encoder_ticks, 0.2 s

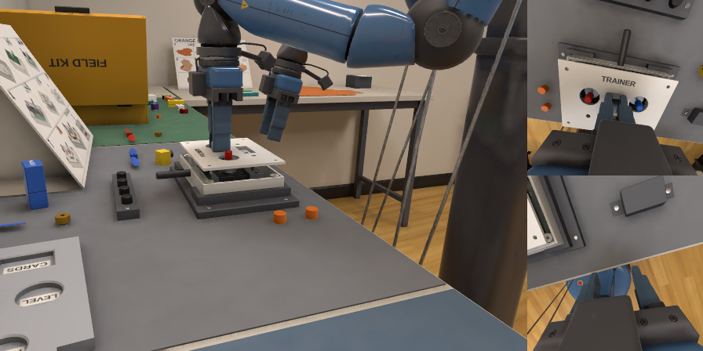R joints 1 -32 128 0 -82 -1, 293 -216 58, 24 1 -97, 1 -100 0, 54. L joints -35 13 91 0 -105 42, 434 -35 81, 0 0 -100, 11 -99 0, 11. Torso joints 765. Base. Camera 543 634 238, -26 -92 -30, -96 26 3
2054,1683,3503,2053,1119,2039,54,1646,2195,3089,2048,858,2522,11,765,0,0,2048

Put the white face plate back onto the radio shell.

2055,1683,3503,2053,1119,2038,54,1645,2193,3084,2046,866,2523,0,765,0,0,2048
